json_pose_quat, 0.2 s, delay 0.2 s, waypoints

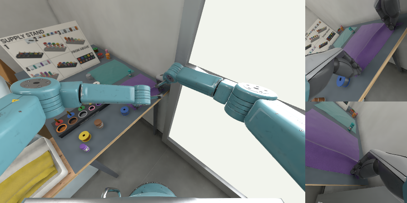R 658 -47 15, 1 0 -100, 94 35 1, 0, tips 11 52 121, 20 44 123, 4 60 123. L 524 84 16, 0 0 -100, -85 -53 -1, 0, tips 12 -43 124, 21 -46 124, 5 -56 124. Base. Head 0 50. Camera 145 0 519, 64 0 -77, 0 -100 0
{"right": {"position": [0.658, -0.047, 0.015], "rotation": [0.003, 0.571, 0.821, 0.002], "gripper": 0.000, "thumb": [0.011, 0.052, 0.121], "index": [0.020, 0.044, 0.123], "middle": [0.004, 0.060, 0.123]}, "left": {"position": [0.524, 0.084, 0.016], "rotation": [0.003, -0.874, 0.487, -0.001], "gripper": 0.000, "thumb": [0.012, -0.043, 0.124], "index": [0.021, -0.046, 0.124], "middle": [0.005, -0.056, 0.124]}, "base": [0.000, 0.000, 0.000], "head": [0.002, 0.879]}

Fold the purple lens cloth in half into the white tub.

{"right": {"position": [0.659, -0.044, 0.029], "rotation": [0.000, 0.574, 0.819, 0.000], "thumb": [0.018, 0.068, 0.112], "index": [0.019, 0.032, 0.116], "middle": [0.005, 0.058, 0.122]}, "left": {"position": [0.525, 0.086, 0.029], "rotation": [-0.001, -0.872, 0.489, 0.000], "thumb": [0.019, -0.070, 0.111], "index": [0.019, -0.030, 0.116], "middle": [0.005, -0.052, 0.122]}, "head": [0.000, 0.879]}
